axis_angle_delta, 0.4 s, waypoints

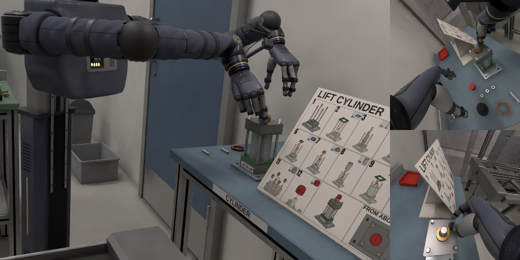R 604 113 165, 32 25 -91, 62 -79 0, 0, tips 16 37 124, 17 57 126, 6 45 63, -10 42 56, -22 42 51. L 545 331 215, 0 -1 -100, -87 49 0, 90, tips 15 6 124, 24 -99 125, 7 -99 125, -10 -40 66, -22 -39 59. Base. Camera 1055 -956 427, -51 82 -26, 83 54 9

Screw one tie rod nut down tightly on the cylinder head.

right position: -0.2 -0.2 0.3; rotation: -0.11 0.12 0.99 9.3; thumb: 0.0 0.5 -0.1; index: 0.1 -0.6 -0.2; middle: 0.0 0.0 0.0; ring: 0.1 -0.1 0.0; little: 0.1 0.0 0.0
left position: -0.1 -0.2 0.1; rotation: 0.25 0.03 -0.97 0.5; gripper: 9.1; thumb: 0.0 0.1 0.0; index: 0.0 0.0 0.0; middle: 0.0 0.0 0.0; ring: 0.0 0.0 0.0; little: 0.1 0.1 -0.1
base: 0.0 0.0 0.0
